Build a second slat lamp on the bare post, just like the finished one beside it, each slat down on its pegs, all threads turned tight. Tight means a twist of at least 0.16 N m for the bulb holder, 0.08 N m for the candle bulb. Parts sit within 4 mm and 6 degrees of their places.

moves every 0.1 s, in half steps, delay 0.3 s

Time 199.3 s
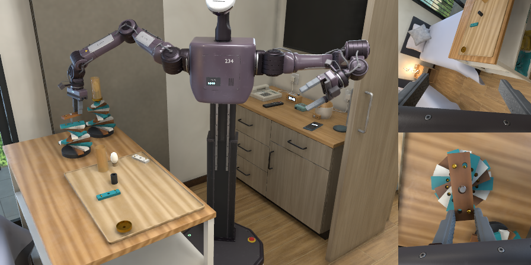C524 R343690722493600495422498563029e416587730 L598626589414551490539576551110e658610670

R501520502
R501516502
R503512501
hold
hold
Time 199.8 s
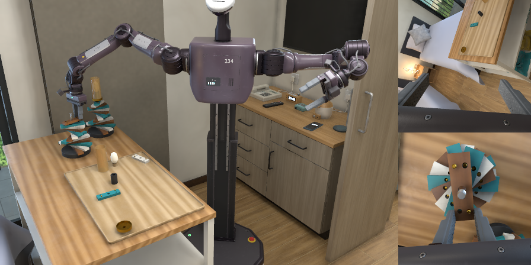C524 R342697722497600496422500563029e412591727 L597626589414551490539576551110e658610670

hold
R503500501500500500515
hold
hold
hold
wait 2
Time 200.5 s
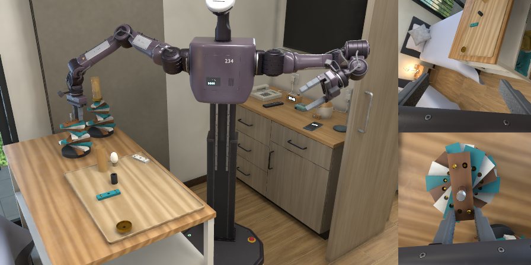C524 R342698722497600496422500563029e412592727 L597626589414551490539576551110e658610670

R504492505
R508478512e512490511
R515470514500498500500e517484515
R522468510498494501500e522478518
R532478496498488501500e525478519
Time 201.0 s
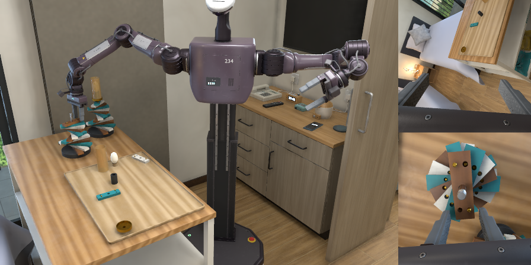C524 R343697722497600496422500563044e412591727 L597626589414551490539576551110e658610670

R541496477498482501500
R546512460496474501500
R550522453496468501500
R552528452497464503500
R549530455496464501500
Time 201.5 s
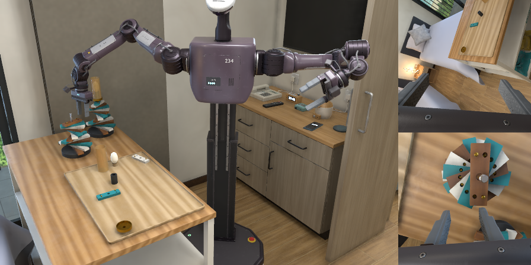C524 R351693720497600494415500553044e419586732 L598626589414551490539576551110e658610670

R548532460494464502500
R547532462494464502500e504506507
R548530466496464499500
R547530468496464499500
R548530472494462500500
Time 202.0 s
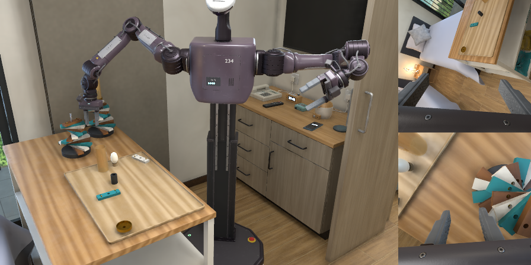C524 R365701707497599489402500521044e422584735 L597627589414551490539576551110e658610670

R551530475494462500500
R550532480496464499500e495506497
R550532480496464499500e493508498
R553530483496464499500e492506494
R555530487496464499500e488506489
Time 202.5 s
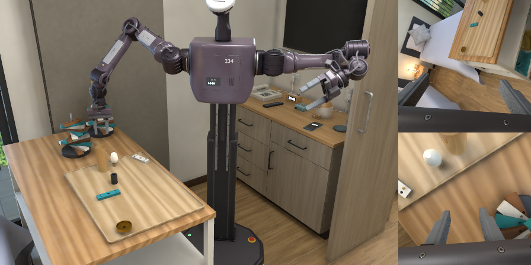C524 R378710699502599485401500485044e421585734 L598627589414551490539576551110e658610670

R557532488495462497500e484500482
R560532490495462497500e476494470
R563532495497464497500
R568532497497464497500
R567530500496466499500e475502466
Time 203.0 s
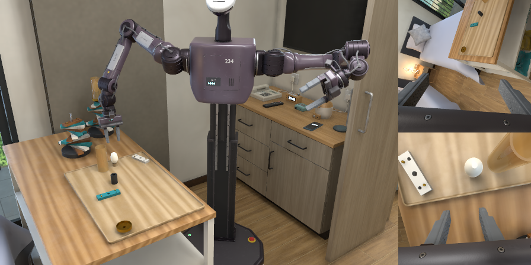C524 R393719694510598483413500451044e418586732 L598627589414551490539576551110e658610670

R564528505497470499500e468498451
R556524510499476496500e468504451
R543522510497482499500e472508457
R530522507497488499500e476514464
R517522507e481518473
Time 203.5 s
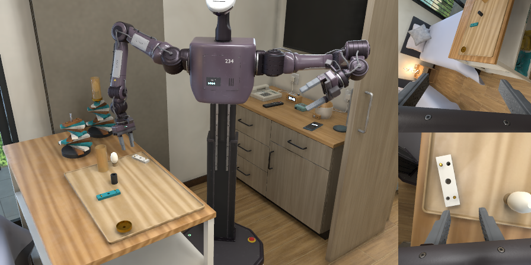C524 R411728694517597485433500426044e411586722 L598627589414551490539576551110e658610670

R508516506
R504508505
hold
hold
hold
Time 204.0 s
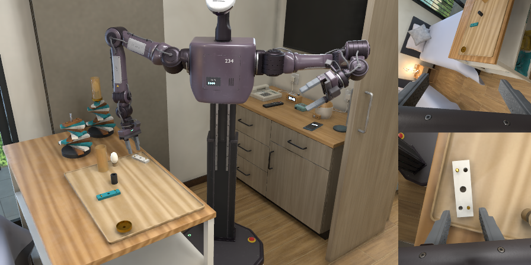C524 R417733695519597485438500421044e405590713 L597627589414551490539576551110e658610670

R500514500e490514482
R500530500e479528467
R500534500e478532463
R500528500e483530467
R501516502e490514482
hold
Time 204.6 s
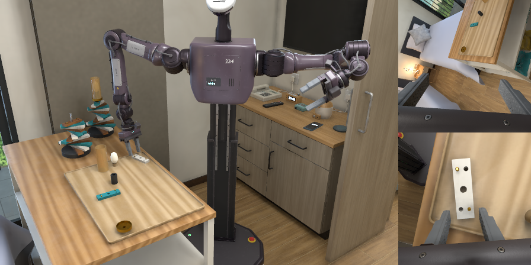C524 R417736695519597485438500421044e402593709 L598627589414550490539576551110e658610670

hold
hold
R501500502500500500460
R500500500500500500460
R500500500500500500460
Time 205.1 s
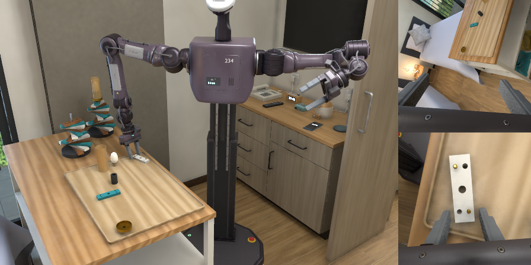C524 R417740695519597485438500421044e400597705 L598627589414551490539576551110e658610671

hold
R501498502500500500465
hold
R501498502
R501486502
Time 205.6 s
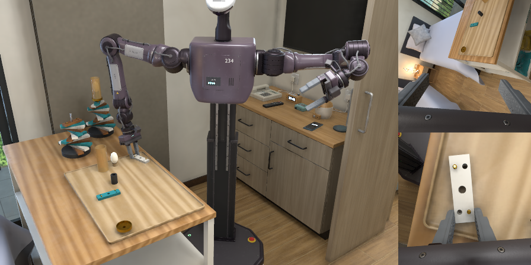C524 R417740695519597485438500421029e400597705 L598627589414551490539576552110e658610670

R499470503500502500500e508470498
R494456506500504500500
R488448508500508500500
R470440512498514501500
R454438519498520501500
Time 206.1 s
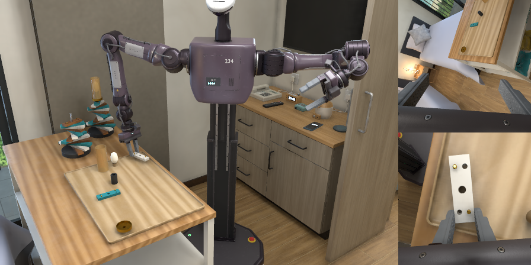C524 R417736695519597485437500422029e401594705 L597627589414551490539576551110e658610670

R437436526500526500500
R427438527499530498500e535450525
R425440528499534498500e534460527
R426442530500534500500e532466521
R425444528500534500500
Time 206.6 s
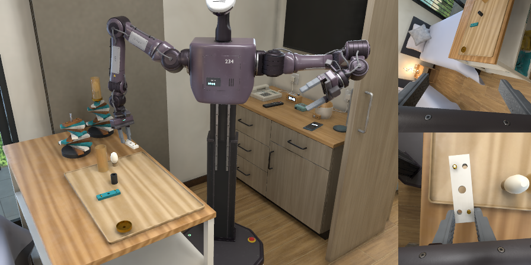C524 R405719700515597482424500435029e409578709 L598626589414550490539576551110e658610670

R427446527500534500500
R427448529500534500500
R427448527498536501500
R427448527498536501500
R426446530500534500500
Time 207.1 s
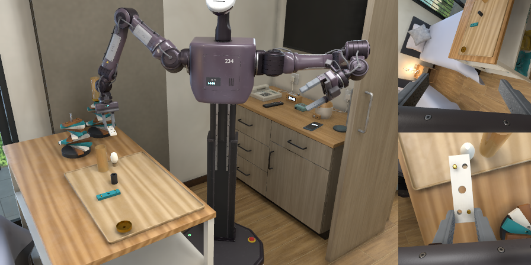C524 R384703707509597478407500464029e417569715 L598627589414551490539576551110e658610670

R424446530500534500500
R421448529500534500500e508506518
R419450530500532500500
R419454530501530502500
R427466527501526502500
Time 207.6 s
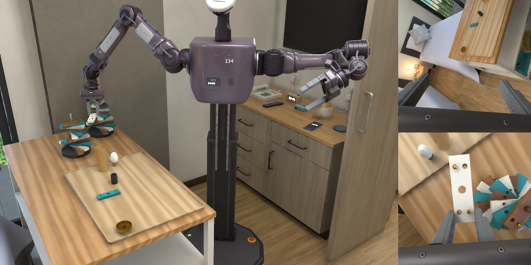C524 R363688715501597475400500497029e421567719 L598626589414551490539576551110e658610670

R434480525500520500500
R450500520500514500500
R464516513501510502500
R482522508
R493522504500502500500
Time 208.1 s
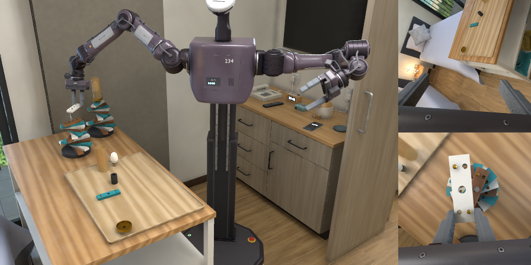C524 R342679722495597476402500522029e418573721 L597626589414551490539576551110e658610670

R501512502
R503502501
hold
hold
R503506501
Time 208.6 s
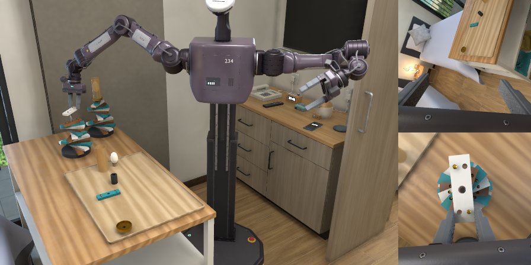C524 R338684723494597476403500525029e414579721 L597626589414551490539576551110e658610670

R501512502
R501514502497502503500
R503514501497502505500
R503508501499500504500
hold
hold
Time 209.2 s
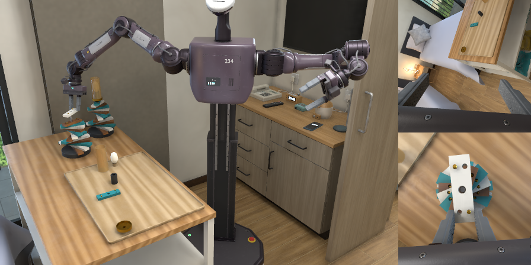C524 R339687723493597475403499526029e414580722 L597626589414551490539576551110e658610670

hold
R503504501497500503500
R503508503495500506500
R503510503
R503514503
R503518501505500494500
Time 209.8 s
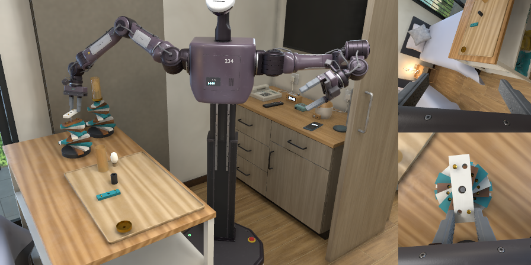C524 R339688724491596475403497526029e414581723 L597626589414551490539576551110e658610670

R503520501507500489500
R503522501
R503522501501500497500
R503518501
R501512502
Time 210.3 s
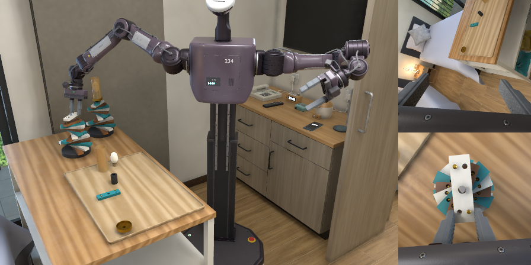C524 R339692724493597476403499526029e412583723 L597626589414551490539576551110e658610670

R501506502
hold
hold
hold
R503500501500498500515
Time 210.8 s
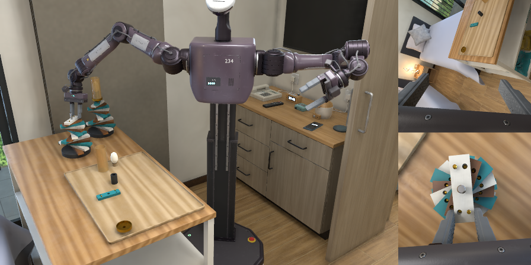C524 R339697724494597476403500526029e411587722 L597626589414551490539576551110e658610670

hold
R503500501500500500500
hold
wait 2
R502492506
R504480513
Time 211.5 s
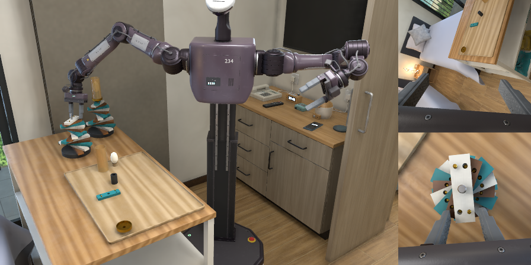C524 R339697724494597476403500526044e411587722 L597626589414551490539576551110e658610670

R509468514
R515462508500502500500
R524466490498504501500
R537472465498506501500
R548480439498510501500e534454508
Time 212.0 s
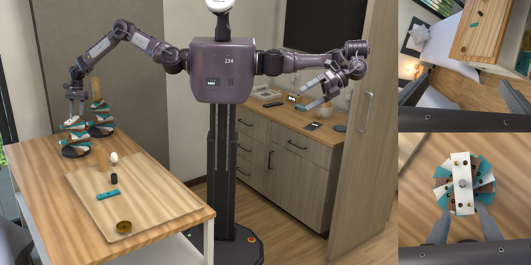C524 R340692726494597476403500526044e412584723 L597626589414551490539576551110e658610670

R553488422498512501500
R557496415496514501500
R557502415496516501500
R554508414496516501500
R553512414494516500500
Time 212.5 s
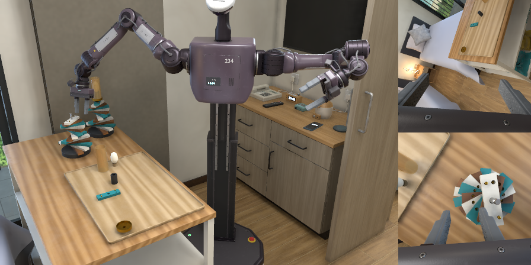C524 R351687711491596475406499534044e420572724 L597626589414551490539576551110e658610670

R553516414494516500500
R553520414496518501500
R553524416497518503500
R551526417495518504500e484522503
R551528417494518502500e475530500
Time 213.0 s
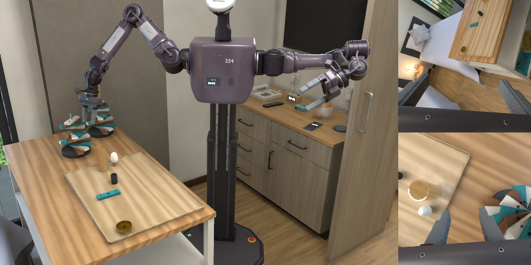C524 R366690686485595473413500549044e425568725 L598627589414551490539576551110e658610670

R550532419496518501500e465534488
R548536420496518501500
R548538420497518503500
R548540420497518503500
R549540422497516503500
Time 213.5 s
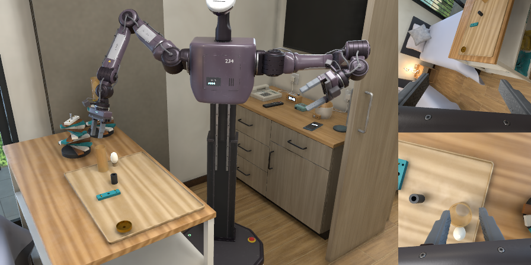C524 R381698662478594474423500564044e419574724 L598627589414551490539576551110e658610670

R549542424497516503500
R549544424497516503500
R547546424497516503500
R547546424497516503500
R545548425497514503500
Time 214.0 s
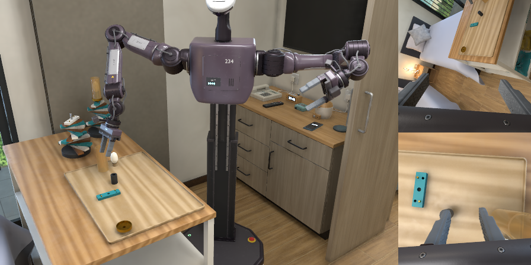C524 R394710640471592475434500575044e404590712 L598627589414551490539576551110e658610670

R544550427497514503500
R541548439499512503500
R535546451499508503500
R523540467498504501500
R510532486500502500500
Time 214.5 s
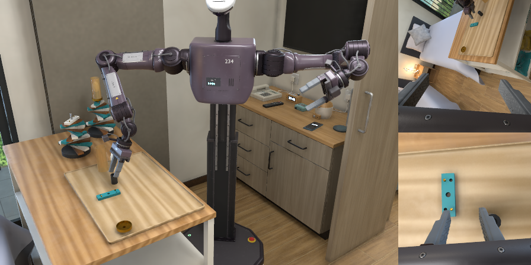C524 R407724619465591477446500584044e396615690 L598627589414551490539576551110e658610671

R503518497
hold
R499502503
hold
hold
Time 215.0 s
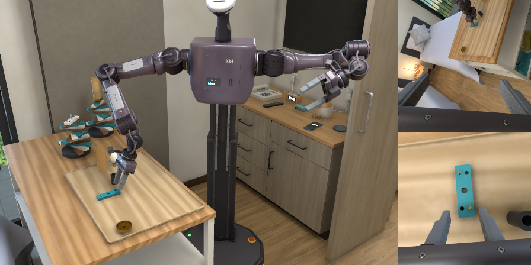C524 R411732612464591478448500586044e397626679 L598627589414551490539576551110e658610671

R501498502
R501500502
R498506501
R494516502
R497524503
R499526503
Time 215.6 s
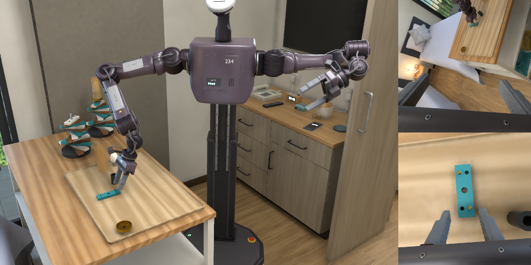C524 R411733612464591478448500586044e397627679 L598627589414550490539576551110e658610671

R499522503e503506489
R499516503
hold
hold
hold
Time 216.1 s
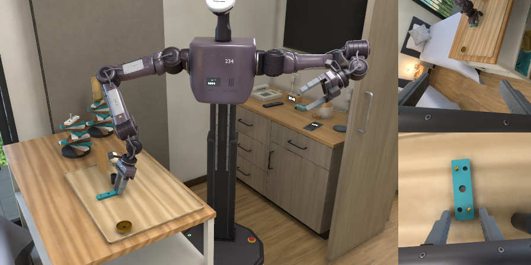C524 R410739612464591478448500586044e398629677 L598626589414551490539576551110e658610671

hold
hold
R498500501
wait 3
R501498502500500500460
R501498502500500500460
